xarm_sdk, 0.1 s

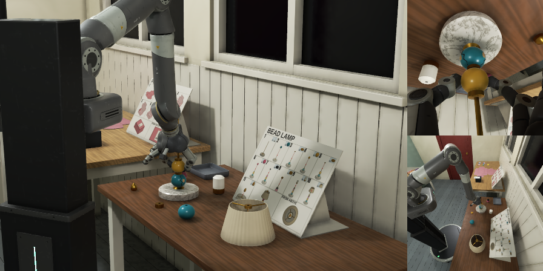R 634 -36 121, 53 10 -84, 1 99 12, 46, tips 0 -37 176, 30 121 160, 0 33 177, -30 121 160. Base. Camera -1378 -1000 749, 90 38 -23, 39 -92 0
arm.set_servo_cartesian([633.8, -36.4, 121.4, 171.9, 31.9, 175.3])
arm.set_gripper_position(258)
arm.move_thumb(0.0, -37.0, 175.6)
arm.move_index(30.3, 120.8, 160.2)
arm.move_middle(0.0, 32.5, 177.4)
arm.move_ring(-30.3, 121.0, 160.3)
base.move(0.0, 0.0, 0.0)

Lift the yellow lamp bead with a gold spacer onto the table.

arm.set_servo_cartesian([633.3, -36.7, 122.5, 172.0, 31.9, 175.3])
arm.set_gripper_position(174)
arm.move_thumb(0.0, -28.2, 173.9)
arm.move_index(30.3, 112.8, 166.2)
arm.move_middle(0.0, 19.3, 174.4)
arm.move_ring(-30.3, 113.2, 166.1)
